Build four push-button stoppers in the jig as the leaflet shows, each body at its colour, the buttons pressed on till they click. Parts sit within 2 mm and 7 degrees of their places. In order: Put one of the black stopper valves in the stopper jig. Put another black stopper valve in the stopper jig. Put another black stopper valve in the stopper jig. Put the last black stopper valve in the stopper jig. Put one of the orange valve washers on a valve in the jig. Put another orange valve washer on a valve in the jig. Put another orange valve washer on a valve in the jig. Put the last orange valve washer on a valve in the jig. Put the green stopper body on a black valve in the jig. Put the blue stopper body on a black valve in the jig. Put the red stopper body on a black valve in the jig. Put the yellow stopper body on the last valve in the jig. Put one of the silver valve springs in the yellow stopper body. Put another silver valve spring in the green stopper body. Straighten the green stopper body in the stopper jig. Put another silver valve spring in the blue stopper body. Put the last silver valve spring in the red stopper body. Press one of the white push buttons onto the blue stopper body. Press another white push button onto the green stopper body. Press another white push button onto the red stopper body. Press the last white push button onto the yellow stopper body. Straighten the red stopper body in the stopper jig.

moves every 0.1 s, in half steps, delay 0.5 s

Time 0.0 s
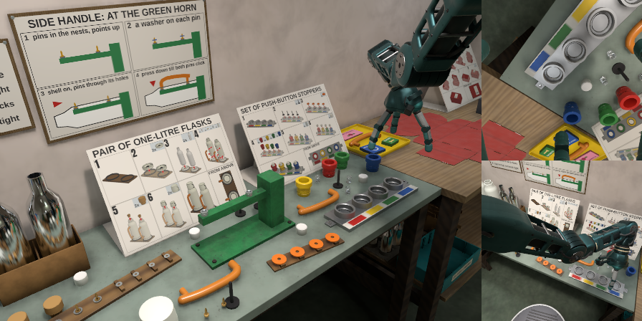C526 R607609490500600500427500568148t500416653i573542653m427542653e591543437

hold
R487498505501492502500t500506500i495497500m505497500
R465496515501478506500t500512500i490494500m510494500
R431492525503460510500t500511500i490494500m510494500
R399486532503440514500t500509500i491495500m509495500
R381484530504430516500t500506500i491495500m509495500
R379482525503426514500t500505500i491495500m509495500
R381480517504426511500t500505500i491495500m509495500
R382478511505426509500t500507500i491495500m509495500
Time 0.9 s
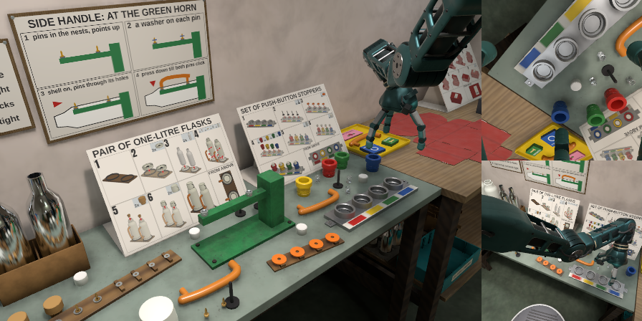C526 R599608494496600501417496555130t500427653i563537653m437537653e587543437

R385478503504424507500t500508500i491495500m509495500
R386476498505424504500t500508500i490494500m510494500
R388474492505426502500t500508500i490494500m510494500
R389474487507426501500t500508500i490494500m510494500
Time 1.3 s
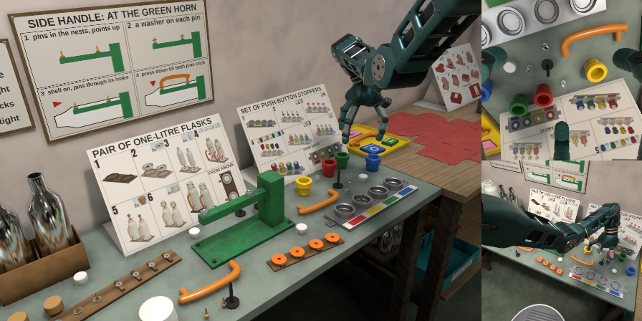C526 R573604499486599497401486502109t500434653i553531653m447531653e576543436

R392474483508426498500t500508500i489494500m511494500
R397472480509428495500t500509500i489494500m511494500
R398470477513428495500t500512500i489494500m511494500
R397470476515428494500t500512500i495497500m505497500
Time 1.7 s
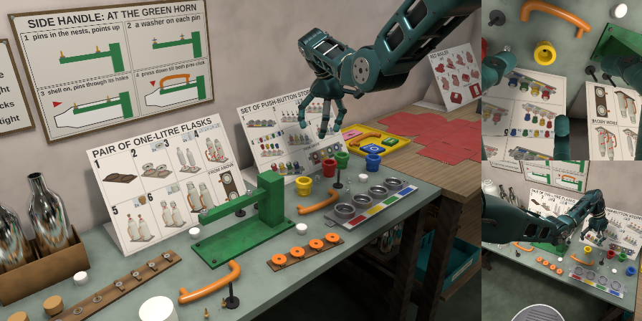C526 R550599499486599492413484453088t500443653i543525653m457525653e568543434

R416474476512442493500t500513499i496498499m504498499
R442480482509460495500t500503499i497498499m503498499
R469490490506478499500t500509497i486492495m515492495
R490496499503492501500t500503500i499500500m501500500
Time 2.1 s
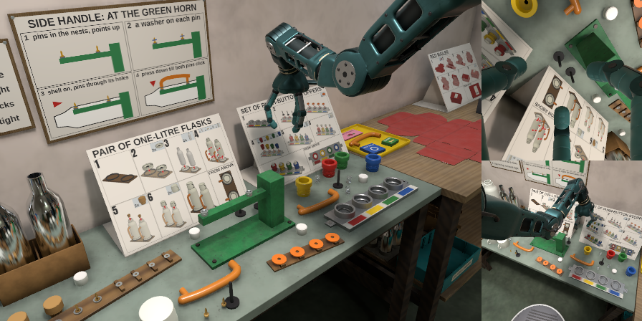C526 R524592494495600493458492410058t500456653i529517653m471517653e556543428

Rt500503501
R503500501t500502501
hold
B504500500
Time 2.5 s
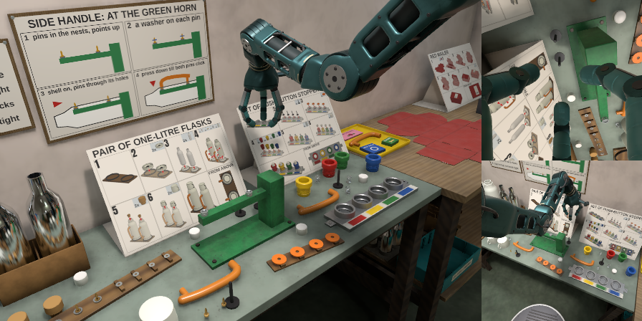C526 R510588490500600500490500401041t500466652i523513651m477513651e550543423

B511500500
B516500500
B512500500
hold
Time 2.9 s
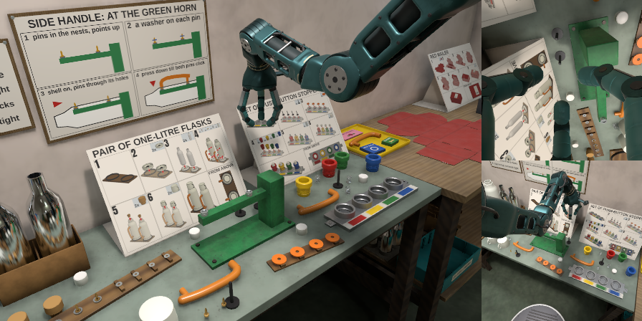C526 R510588490500600500490500400041t500470652i524514652m476514652e550543423

hold
hold
hold
hold
